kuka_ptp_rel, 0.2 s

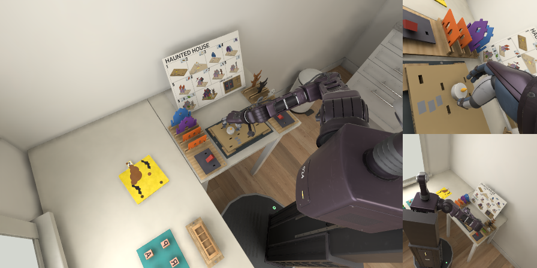R joints -30 61 -10 121 7 -51 57, 329 -336 51, 0 -12 -99, 99 -13 1, 48, tips 13 9 105, 20 70 106, 5 70 105, -9 34 55, -18 32 50. Torso joints 751. Base. Camera 353 242 921, 10 -50 -86, -97 -25 3

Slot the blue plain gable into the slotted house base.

PTP_REL {A1 -0.25, A2 0.48, A3 0.36, A4 0.56, A5 0.33, A6 -0.34, A7 0.21}
SET_torso({t1 18.1})
